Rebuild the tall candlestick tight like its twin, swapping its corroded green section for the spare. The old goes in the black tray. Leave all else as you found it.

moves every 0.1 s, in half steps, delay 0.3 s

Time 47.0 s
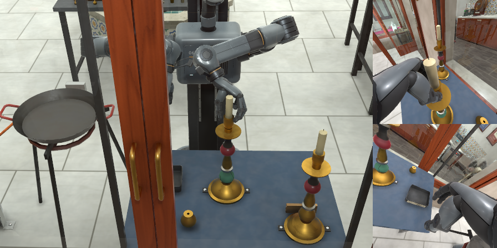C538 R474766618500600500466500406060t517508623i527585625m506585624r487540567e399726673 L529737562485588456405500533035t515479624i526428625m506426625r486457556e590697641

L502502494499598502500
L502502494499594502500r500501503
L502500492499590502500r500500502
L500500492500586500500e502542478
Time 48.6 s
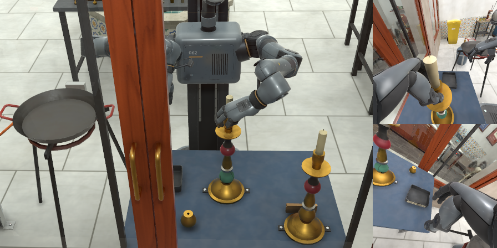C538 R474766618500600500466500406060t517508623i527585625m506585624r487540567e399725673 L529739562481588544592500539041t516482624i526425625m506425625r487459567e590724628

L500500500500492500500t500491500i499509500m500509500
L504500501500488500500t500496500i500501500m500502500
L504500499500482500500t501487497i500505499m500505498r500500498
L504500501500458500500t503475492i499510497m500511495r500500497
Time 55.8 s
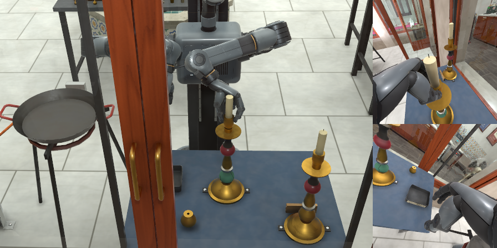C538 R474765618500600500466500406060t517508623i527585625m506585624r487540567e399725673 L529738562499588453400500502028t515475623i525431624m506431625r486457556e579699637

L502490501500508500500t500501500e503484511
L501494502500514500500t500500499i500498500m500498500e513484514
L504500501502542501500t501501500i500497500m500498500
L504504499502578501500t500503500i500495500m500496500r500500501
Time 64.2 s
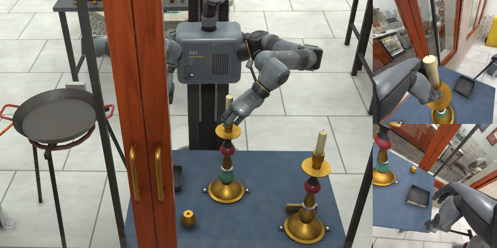C538 R475765618500600500466500406060t517508623i527585625m506585624r487540567e399725673 L530739562461589525555500584027t516475623i525432624m506431624r487459561e614723639

L498500506499402502500e474464495
L496498505500390500500t504467488m500517494r500499498
L496494505502384501500
L494492505499382502500e386454456
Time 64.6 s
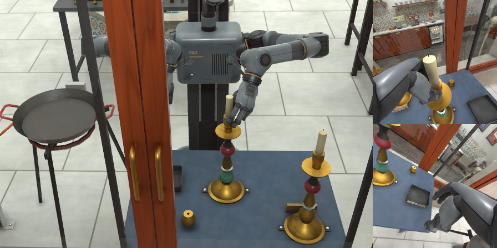C538 R474765619500600500466500406060t517508623i527585625m506585624r487540567e399726673 L530739562454589496491500600027t516475623i526431624m506430624r487458558e620716647

L495490503499380502500e364454460
L493490502500382500500t506468488i499515495m500516494e342448477
L495488503501412498500e373454499
L497488503498460499500t506469489i499514496m500515495e438474505
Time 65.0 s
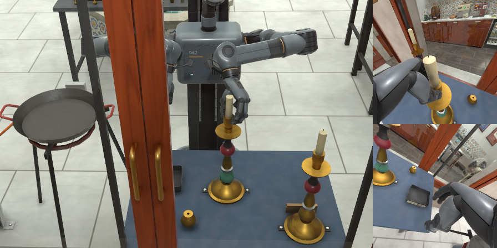C538 R474766618500600500466500406060t517508623i527585625m506585624r487540567e399726673 L530738562472589463420499560027t515475623i525432624m506430624r486457556e603707639

L501488502498490501500m500515494
Lt506470490
Lt506472491i499513496m500514495
Lt503486497i499506499m500507498
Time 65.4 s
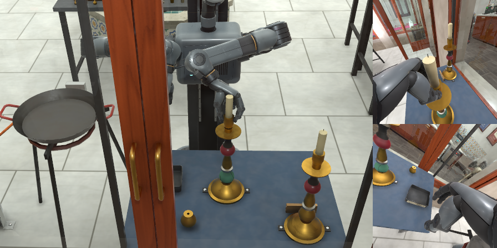C538 R474766618500600500466501406060t517508623i527585625m506585624r487540567e399726673 L529738562499589454400501503028t515475623i525432624m506430625r486457556e579699637

L501490502500504500500t499500500i500499500m500500501e500490508
L502490501500508500500t500501500m500499500e505484512
L501494502499512502500t500501500i500498500m500498500e511484512
L502500501501536502500t501500499i500498500m500498499
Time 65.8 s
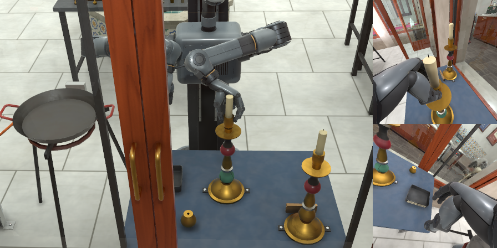C538 R474765618500600500466500406060t517508623i527585625m506585624r487540567e399725673 L530738562499588453400500502028t515476623i525432625m506430625r486457556e579699637

L507506498502572501500t500502500i500497500m500497500
L509504498500594500500t501505500i501494500m500495500r500501504
L508504500500600500500t501504500i500496500m500497500r500503506
L505502497500602500500m500500499r500502508
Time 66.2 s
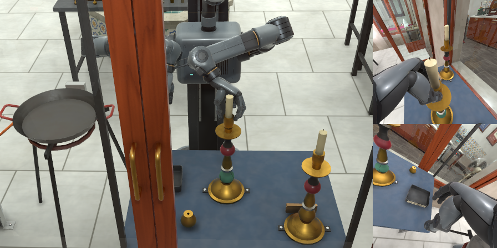C538 R474765618500600500466500406060t517508623i527585625m506585624r487540567e399726673 L529737562493588453401500516033t515478624i526429625m506427625r486457556e584696639

L502502494500602500500t501500500e593538537
L502502494500600500500m500501500r500500504
L504502495501598502500
L502502492501592502500
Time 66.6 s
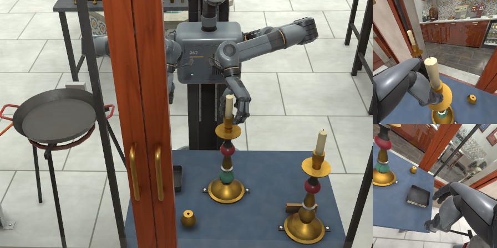C538 R475765619500600500466500406060t517508623i527585625m506585624r487540567e399726673 L530737562464589470436500577042t516482623i526424625m506424625r487460562e608702646

L500500492499588502500r500500501
L496500493499588502500e487566452
L496500493500592500500e461578433
L500506492500596500500
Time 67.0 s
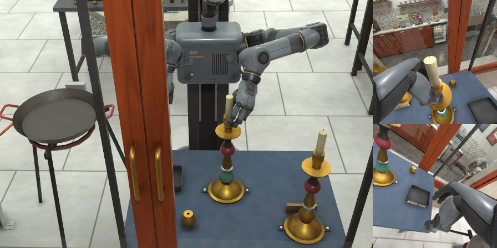C538 R475765619500600500466500406060t517508623i527585625m506585624r487540567e399726673 L530738562454589502503499600041t516482623i526425625m506425625r487460566e619709650

L497502495499590502500
L495500496500578500500
L494500498498564499500
L496502501498538499500e428502477
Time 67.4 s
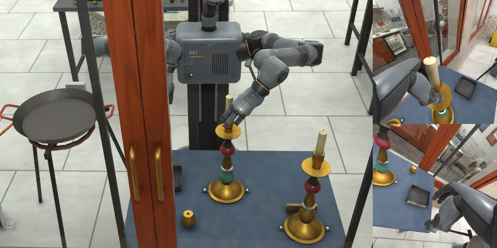C538 R475765618500600500466500406060t517508623i527585625m506585624r487540567e399725673 L530738562465588531565499576041t516482623i526425625m506425625r487460567e611722637

hold
hold
L504498499500500500500
hold
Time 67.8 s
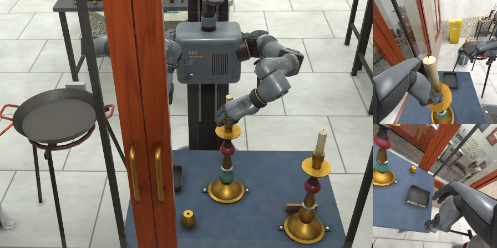C538 R474766618500600500466500406060t517508623i527585625m506585624r487540567e399726673 L529739562481588543592501539041t516482623i526425625m506425625r487460567e591724628

hold
hold
Li500501500m500501500
L502500501500496500500t500494500i499506500m500506500
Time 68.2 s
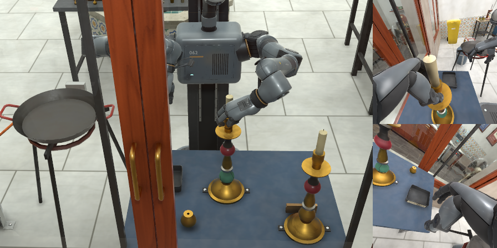C538 R475765619500600500466500406060t517508623i527585625m506585624r487540567e399726673 L530739562482588543592500538041t516482623i526425625m506425625r487460567e590724628

L501500502500492500500t500489500i499511500m500511500
L502500501500488500500t501492499i500504499m500504499r500500499
L502498501500482500500t502481495i499507498m500508497r500500497
L504498501500458500500t504468489i499513496m500514494
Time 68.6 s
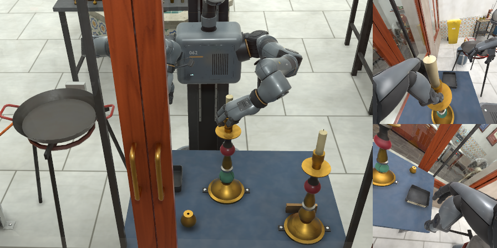C538 R474765618500600500466500406060t517508623i527585625m506585624r487540567e399726673 L530739562481588543592500540037t517481624i526426625m506427625r487460567e591724628

L503498503500434500500t503474492i499511497m500512495r500500497
L505498506500424500500t503475492m500511496r500500497
L503498505500418500500t504472490i499512496m500513495r500500497e580468561
L503498505499412502500t504474491m500513495r500500497
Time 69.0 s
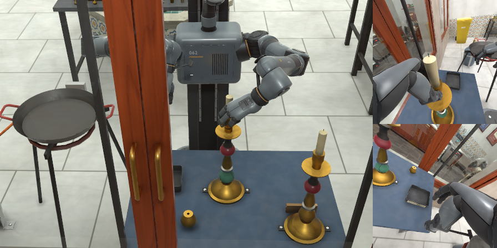C538 R474765618500600500466500406060t517508623i527585625m506585624r487540567e399726673 L530739562474588539583500555028t516476623i525431624m506431624r487460564e600725631

L502498507499410502500i499511497m500512495r500500497
L500498506501410502500t504471490i499513497m500514495
L498498506501408502500t504468488i499515496m500516494r500499498
L498498506502400501500e469464491
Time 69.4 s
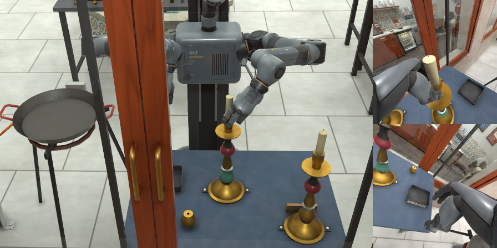C538 R474765619500600500466500406060t517508623i527585625m506585624r487540567e399726673 L530739562457589517537500593028t516475623i526431624m506430624r487460561e618720643

L496496505500390500500r500499499
L494494505500384500500r500499499
L494490505499380502500e380452455
L495490503499380502500e359452463
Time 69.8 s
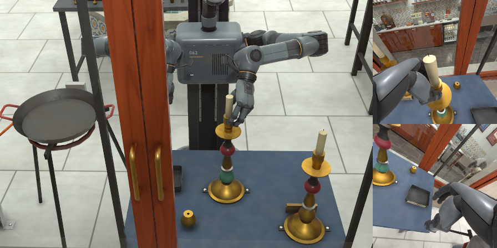C538 R475765618500600500466500406060t517508623i527585625m506585624r487540567e399726673 L530739562456589486468499595028t516475623i526431624m506430624r487459558e617713646

L493488502500384500500e344446484
L495486503498420499500e384456499
L499486502498466499500t507468488r500499499e448478506
Lt508470488
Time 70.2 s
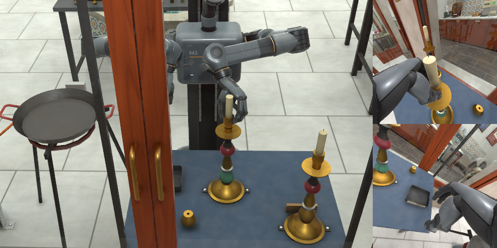C538 R474765618500600500466500406060t517508623i527585625m506585624r487540567e399726673 L530738562478589459412499547028t515475623i525431624m506430624r487458557e594705637

L503488503
Lt507474492i499512497m500513495
L501488502500502500500t503488498i500505499m500506498
L501488502499504502500t499500500i500499500m500499500e504488507
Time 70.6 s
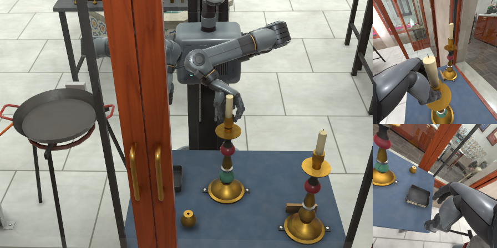C538 R474766618500600501466501406060t517508623i527585625m506585624r487540567e399726673 L529738562499588453400500502028t514475623i525431624m506430625r486457556e579699637

L502490501499508502500t499500500i500499500e507482512
L501496502500514500500t500500499i500498500m500498500e515484513
L504502501502544501500t500501500i500497500m500498500
L507504498502578501500t500504500i500495500m500495500r500500501
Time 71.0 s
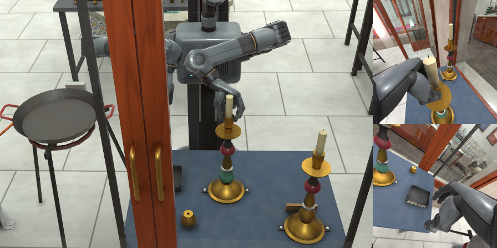C538 R474765618500600500466500406060t517508623i527585625m506585624r487540567e399725673 L530737562499588453400500503030t514477623i526431625m506429625r486457556e579698637

L509504498501598502500t501505500i500495500m500495500r500501505
L509504498499602502500t502503500i500498500m500498500
L505504497500604500500t502501500m500501500r500501505
L501502496500602500500r500501505e587536538
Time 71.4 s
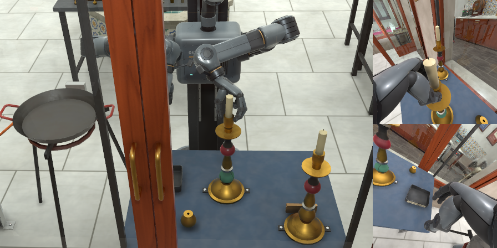C538 R474766618500600500466500406060t517508623i527585625m506585624r487540567e399725673 L530737562484588456406501535036t514479623i526427625m506426625r486457556e591697641

L502502494499598502500r500501505
L502502494499594502500t501499501
L502500492499592502500
L498500491499588502500t501500500r500500501e500548471
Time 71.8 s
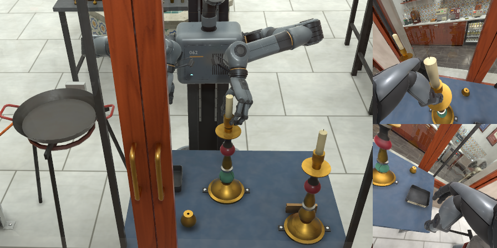C538 R475765618500600500466500406060t517508623i527585625m506585624r487540567e399725673 L530738562459589480456500590041t516482623i526425625m506425625r487459563e614704648

L496500493500588500500e482572447
L496504493500594500500
L498504493500596500500
L495500494500586500500
